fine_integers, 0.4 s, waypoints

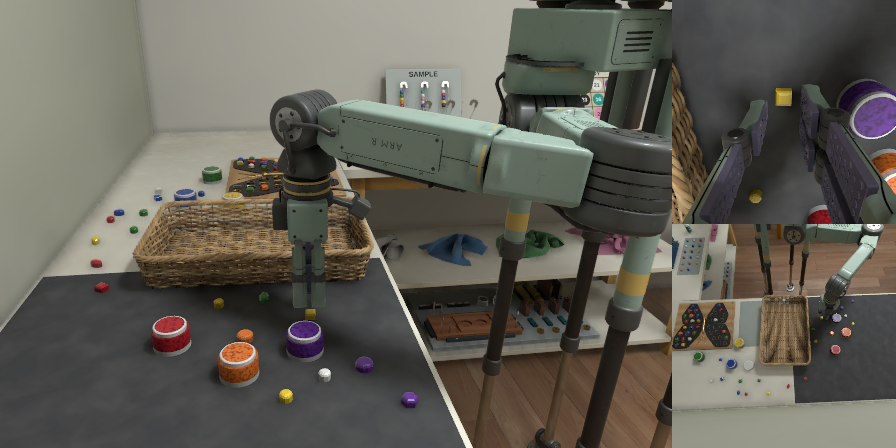R 640 24 50, 0 0 -100, 35 94 0, 27. Base. Camera 868 635 437, -37 -84 -40, -92 40 0
64046,2370,5026,-5624,-30905,-15,2668,0,0,0

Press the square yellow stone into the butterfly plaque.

63995,2314,4339,-5621,-30920,-41,2669,0,2,1
